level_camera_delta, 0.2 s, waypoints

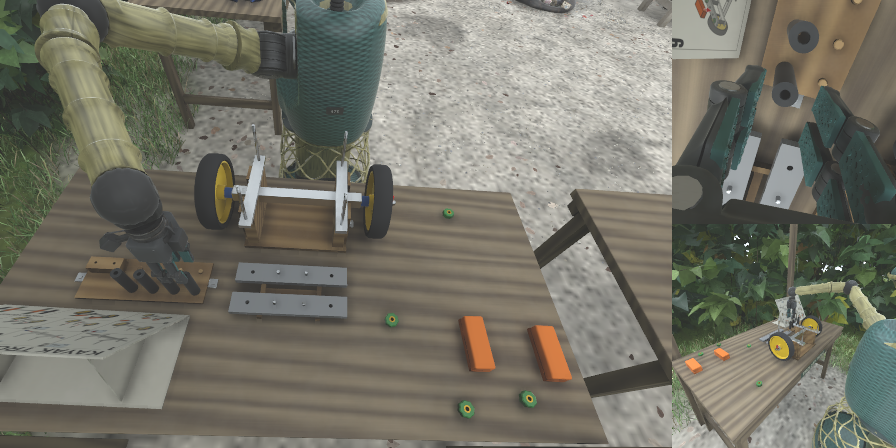R -292 625 311, -1 100 0, 1 0 100, 38. Base. Camera 768, 6 82 57, 100 -8 0

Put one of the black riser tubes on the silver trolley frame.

R501516501499501499500 B500500500
